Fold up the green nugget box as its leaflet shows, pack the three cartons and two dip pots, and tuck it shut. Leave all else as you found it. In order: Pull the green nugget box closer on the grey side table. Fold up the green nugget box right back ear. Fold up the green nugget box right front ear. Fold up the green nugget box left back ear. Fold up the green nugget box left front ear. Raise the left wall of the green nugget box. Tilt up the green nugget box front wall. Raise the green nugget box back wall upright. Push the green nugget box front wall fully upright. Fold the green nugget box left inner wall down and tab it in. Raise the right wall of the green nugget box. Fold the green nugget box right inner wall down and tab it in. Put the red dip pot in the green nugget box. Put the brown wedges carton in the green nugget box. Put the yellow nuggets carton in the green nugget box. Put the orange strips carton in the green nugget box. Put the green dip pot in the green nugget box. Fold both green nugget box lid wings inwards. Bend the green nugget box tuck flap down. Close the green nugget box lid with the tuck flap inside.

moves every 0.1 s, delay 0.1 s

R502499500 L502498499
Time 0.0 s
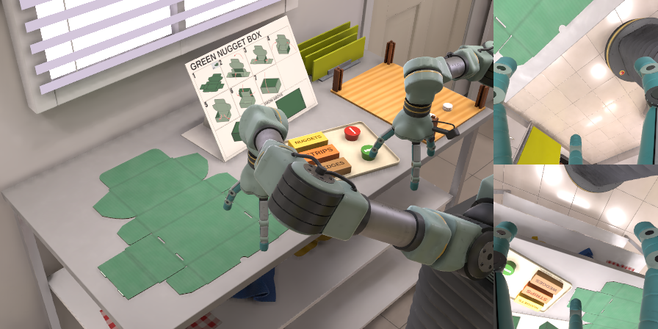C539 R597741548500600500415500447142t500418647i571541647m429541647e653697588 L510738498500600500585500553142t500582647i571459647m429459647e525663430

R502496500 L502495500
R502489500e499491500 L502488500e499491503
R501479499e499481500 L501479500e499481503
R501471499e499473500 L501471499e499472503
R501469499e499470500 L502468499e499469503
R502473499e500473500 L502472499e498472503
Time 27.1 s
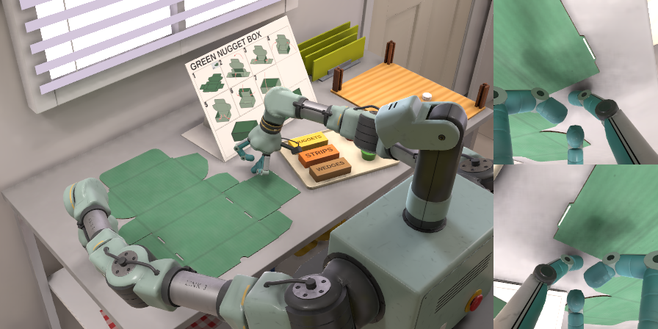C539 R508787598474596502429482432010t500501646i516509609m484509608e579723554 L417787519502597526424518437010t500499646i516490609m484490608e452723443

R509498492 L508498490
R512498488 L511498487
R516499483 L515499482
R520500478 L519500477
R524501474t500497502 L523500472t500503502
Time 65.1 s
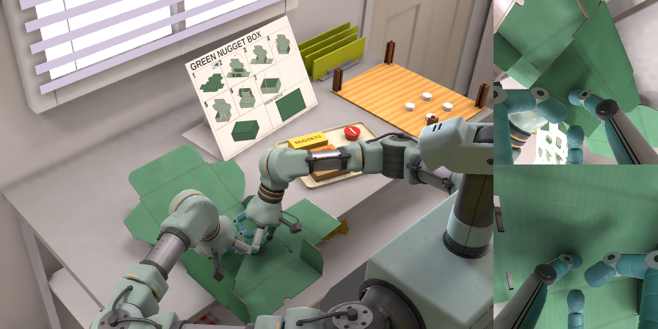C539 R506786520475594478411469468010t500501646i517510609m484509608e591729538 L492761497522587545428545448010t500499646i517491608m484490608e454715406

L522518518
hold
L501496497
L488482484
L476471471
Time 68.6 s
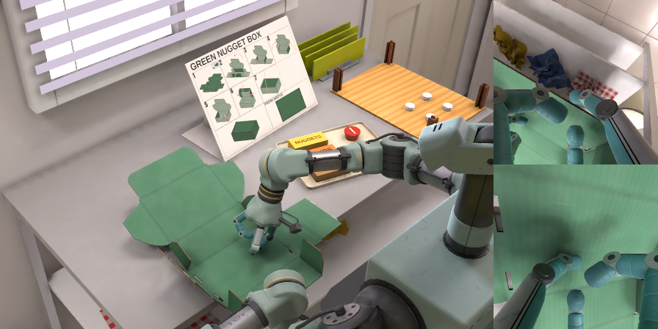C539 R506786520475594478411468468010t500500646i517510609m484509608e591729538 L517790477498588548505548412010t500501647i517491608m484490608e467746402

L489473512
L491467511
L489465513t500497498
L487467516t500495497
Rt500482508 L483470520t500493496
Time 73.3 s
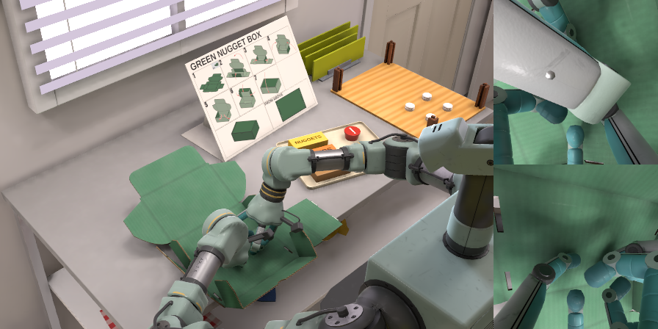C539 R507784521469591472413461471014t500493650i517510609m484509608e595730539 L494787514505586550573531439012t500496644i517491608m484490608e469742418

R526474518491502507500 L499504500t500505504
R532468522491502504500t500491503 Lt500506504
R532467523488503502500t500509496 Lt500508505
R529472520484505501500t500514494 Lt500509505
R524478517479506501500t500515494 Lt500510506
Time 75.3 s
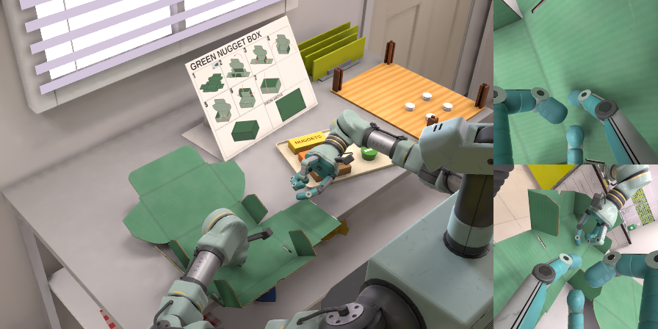C539 R535763545443529423420460544010t500500647i517510609m484509608e617740539 L493786515504586550573532439011t500498646i517491608m484490608e469742418

hold
Lt500519509
Lt500519509
Lt500520509
Rt500499500
Rt500483505i505503512m494503512 Lt500521508
Rt500447507i529517531m471517531
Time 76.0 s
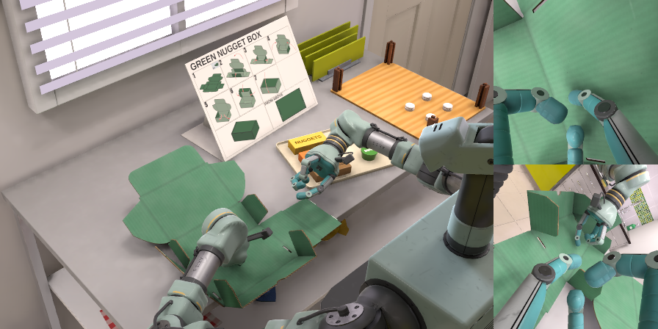C539 R535763545443529423420460544014t500496648i518510611m483510611e617740538 L493786515504586551573532439010t500499646i517491608m484490608e469742418

Rt500415493i561535528m439535528
Rt500418481i568540509m431540509 Lt500521508
Rt500444476i550529492m450529492
Rt500475484
Rt500488490i510506492m490506492
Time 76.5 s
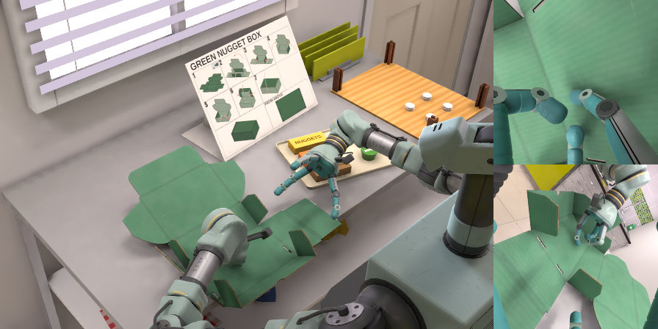C539 R535763545443529423420460544142t500395631i592553632m409553632e617740538 L493786515504586551573532439010t500499646i517491608m484490608e469742418

Lt500521509
hold
R499499498
R491502499
R481506499e470503494
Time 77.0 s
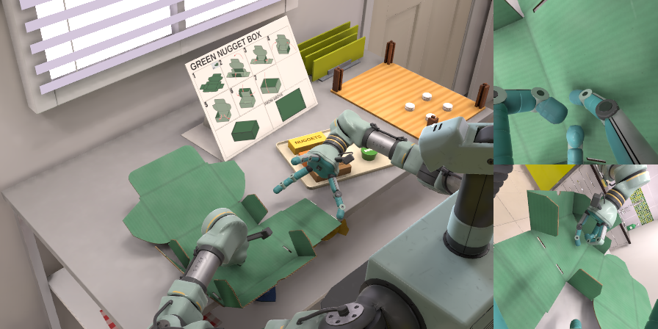C539 R535763545443529423420460544142t500391627i595555629m406555629e616740538 L493786515504586551573532439010t500500646i517491608m484490608e469742418

R466513497501501500500e451507488
R455521493e438508482
R453526485500502500500e443508480
R458526478e455509481 Lt500521508
R466518475
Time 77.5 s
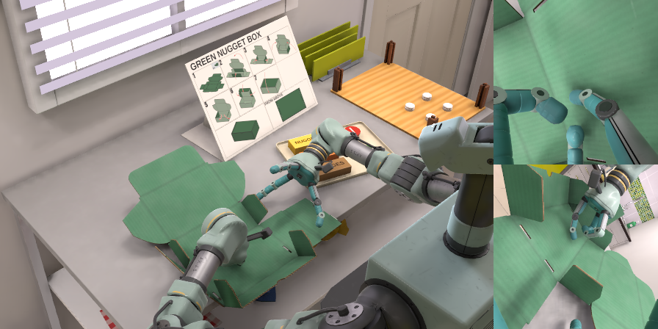C539 R519771542442529424420460545142t500391627i595555629m406555629e598743533 L493786515504586551573532439010t500500646i517491608m484490608e469742418

R474508476
R485499479502499502500
R494493482504498504500
R505491485506497507500 Lt500520508
R511490485507498510500
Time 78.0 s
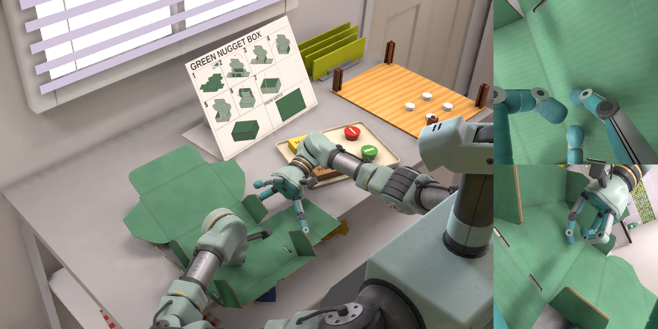C539 R514772534442530424421455542142t500391627i595555629m405554629e597748529 L493786515504586551573532439010t500500646i517491608m484490608e469742418

R515491483508498511500
R516493481509499512500
R517497480509499513500
R517500480509499513500
R513502480508501512500
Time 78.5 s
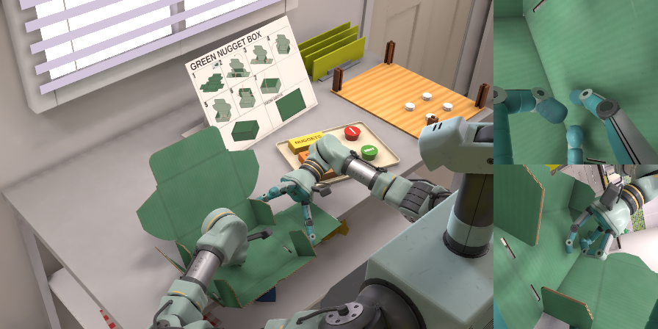C539 R520771528438530428430438536142t500391627i595555629m404554628e609757525 L493786515504586550573532439010t500500646i517491608m484490608e469742418

R508502481507503510500m501502500
R501502483505507506500 Lt500519508
R495501485503510504500
R491499487501512502500 Lt500518508
R489497489499512500500m504501502
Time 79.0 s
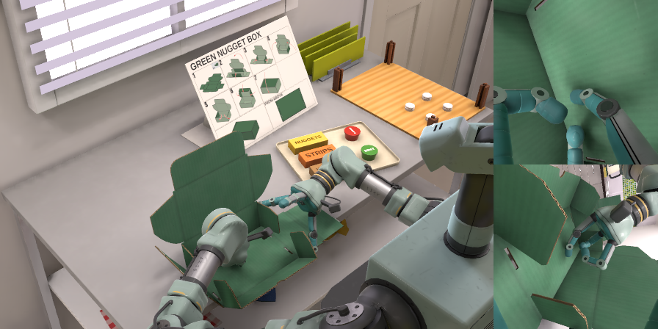C539 R520772523428529437438432539142t500391627i595555629m402555626e617766517 L493786515504586550573532439010t500500646i517491608m484490608e469742418

R490494492497509498500
R491491494494506496500m505501503
R493489496492502494500
R494487498491500493500 Lt500517508
R494486500490499492500m504501502
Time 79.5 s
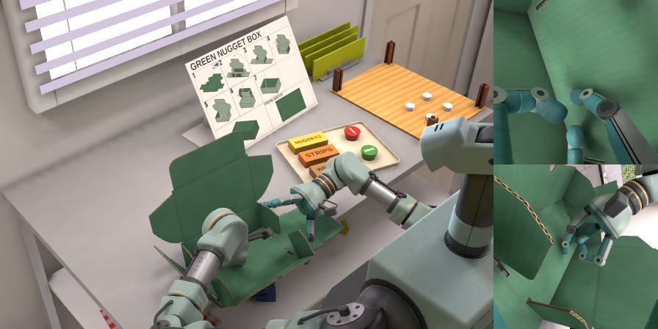C539 R517770522424530442438438549142t500390627i595555629m404556628e618767516 L493786515504586550573532439010t500500646i517491608m484490608e469742418

R494486501491499493500i497498502m502500501
R494488501492499494500t500505503i494496505m507496506
R495490502494499496500t500505504i495497505m506496506
R496492502495499497500
R496493503496499498500m506499505
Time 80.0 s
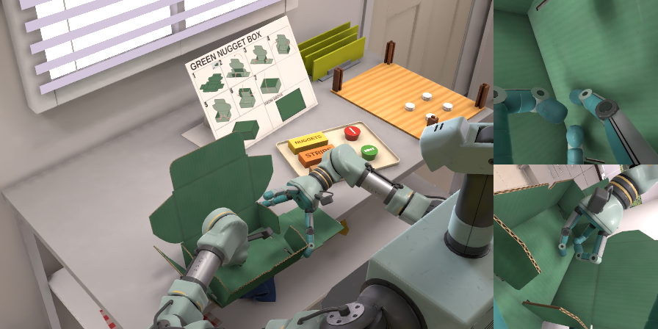C539 R516767524427530439434449555142t500391627i590552634m404554628e616764520 L493786515504586550573532439010t500500647i517491608m484490608e469742418

R497494503497499498500i499499501 Lt500517507
R497495504497499498500
R498495504
R498495503
hold
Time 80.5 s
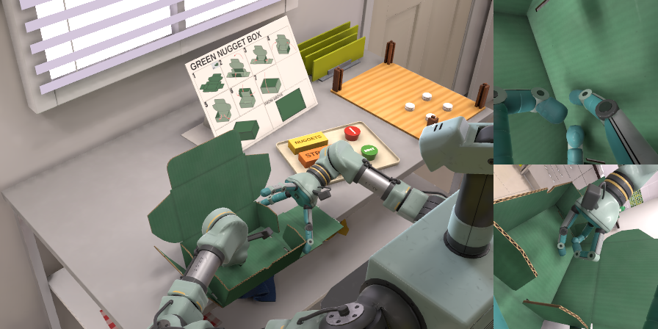C539 R516766525427530438433451556142t500392628i589551635m405554630e615762522 L493786515504586550573532439010t500499646i517491608m484490608e469742418

hold
Rm504499503 Lt500518507
hold
hold
hold
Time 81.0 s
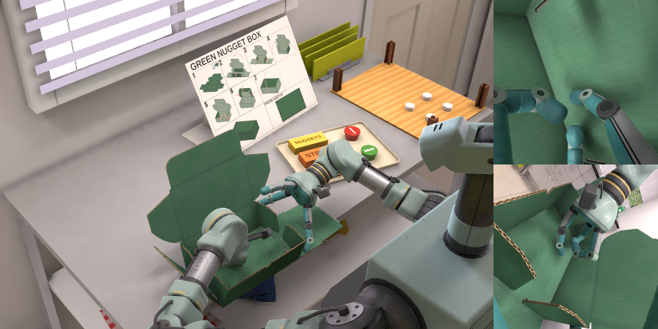C539 R516766526428529438432452556142t500392628i589551635m405554630e615762522 L493786515504586550573532439010t500500646i517491608m484490608e469742418

hold
hold
Lt500517508
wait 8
Rt500505503m503499502
hold
hold
hold
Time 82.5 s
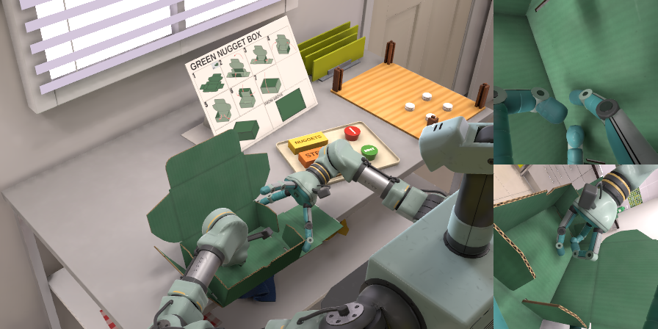C539 R516766526428529438432452556142t500392628i589551635m406554630e615761522 L493786515504586551573532439010t500499646i517491608m484490608e469742418

hold
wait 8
Rm502501502
hold
hold
Rm505498504
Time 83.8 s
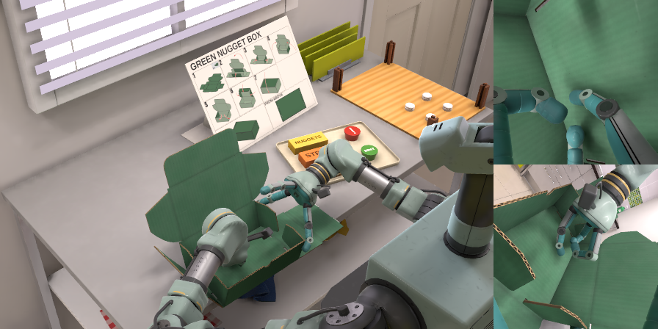C539 R516766526428529438432452556142t500392628i589551635m404556628e615761522 L493786515504586551573532439010t500499646i517491608m484490608e469742418

hold
hold
Lt500517508
Rt500503503m503499503
Rt500501501m501500501
R499498497500501499500t500499499m500500501
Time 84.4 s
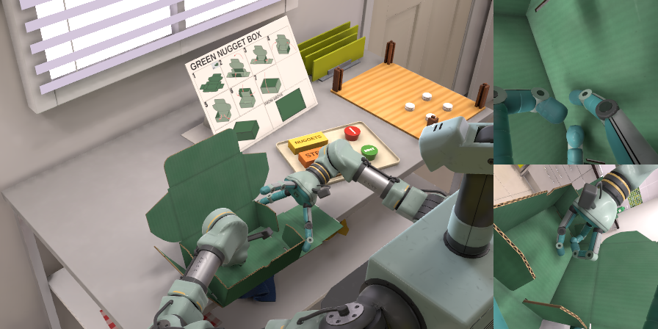C539 R516765526428529437432452556142t500392628i589551635m404556628e615761522 L493786515504586551573532439010t500499646i517491608m484490608e469742418

R500498496t500499499i502501499m501500501
R500498495500502500500
R500499495500502500500
R499499494m503498503
Rm503498502
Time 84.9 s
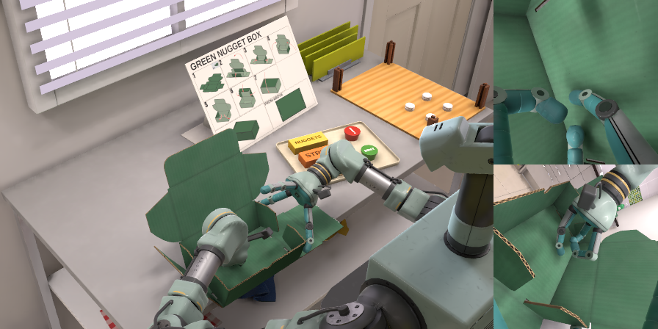C539 R516765525426530440434452557142t500390627i591552634m403556627e616762521 L493786515504586550573532439010t500499646i517491608m484490608e469742418

R498499496499500500500m504498502
R498499496m505497502 Lt500518508
Rt500501500i504503495m504498501
Rt500504503i499500500m506496505
Rt500505504i498499501
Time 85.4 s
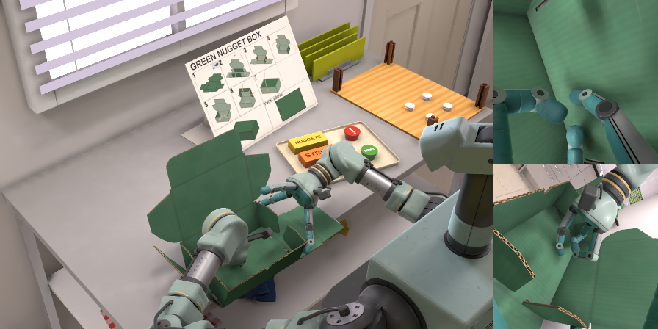C539 R516765525426530440434452557142t500391627i592553632m407553631e616762521 L493786515504586550573532439010t500499646i517491608m484490608e469742418

Rt500506504m500500501
Rm502499502
Rt500505504m504498504
Rm505496505
Lt500518507
hold
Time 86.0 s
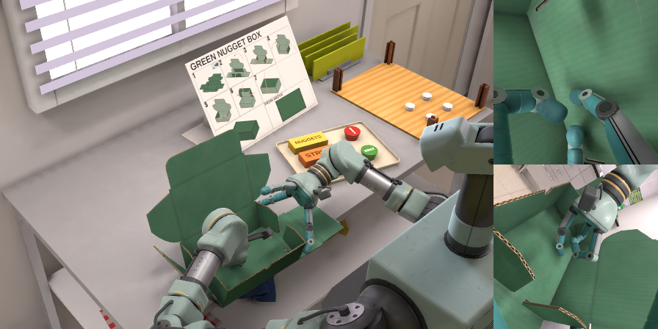C539 R516765525426530439434452557142t500391627i590552634m404555629e616762521 L493786515504586550573532439009t500500646i517491608m484490608e469742418

hold
hold
R499499498
Lt500517507
R500499498m504498504
Lt500516507
hold
Rt501506504i499499501m505497504 Lt500515508
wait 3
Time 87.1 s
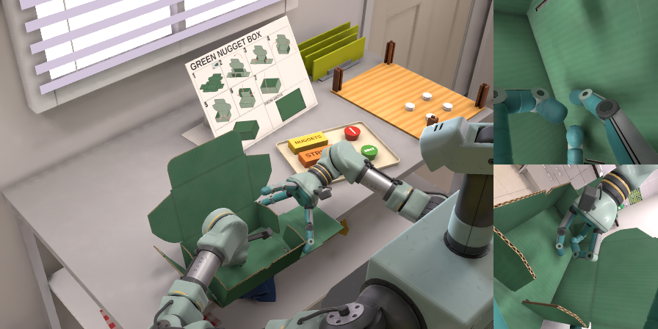C539 R516765525426530439434452557142t500393628i589551635m406554630e616762521 L493786515504586550573532439010t500499646i517491608m484490608e469742418

hold
hold
Rt501505504m501498502
hold
Lt500517507
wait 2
